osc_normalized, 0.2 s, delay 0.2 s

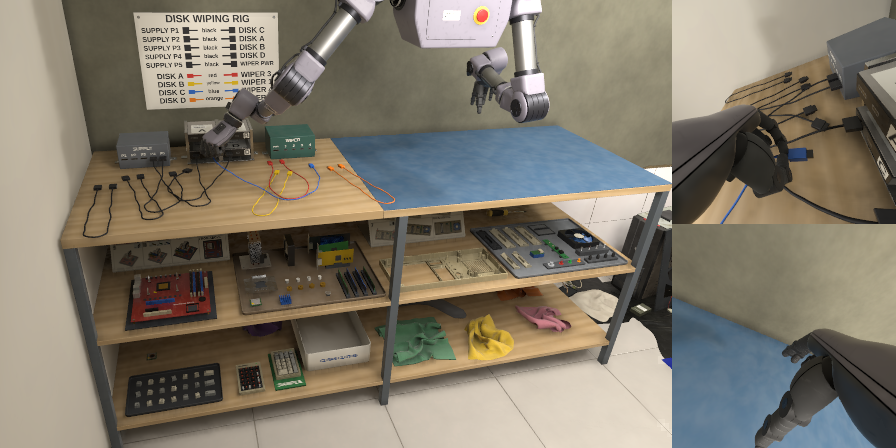R 321 -321 188, 0 0 -100, 94 -34 0, 96, tips 15 -12 123, 26 105 124, 5 106 125, -16 106 122, -40 102 103. L 267 677 62, 16 5 -99, 41 -91 2, 0, tips 16 -44 108, 22 -54 110, 5 -45 63, -12 -43 56, -28 -40 51. Base. Camera -1477 724 736, 85 -24 -47, -25 -97 3

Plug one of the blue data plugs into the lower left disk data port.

[0.000, 0.000, 0.000, 0.000, 0.000, 0.000, -1.00, 0.000, 0.000, 0.000, 0.000, 0.000, 0.000, 0.000, 0.000, 0.000, 0.000, 0.000, 0.000, 0.000, 0.000, 0.000, 0.004, 0.024, -0.020, -0.004, -0.003, -0.013, 1.00, 0.000, 0.000, 0.000, 0.000, 0.000, 0.000, 0.000, 0.000, 0.000, 0.000, 0.000, 0.000, 0.000, 0.000, 0.000, 0.000, 0.000, 0.000]
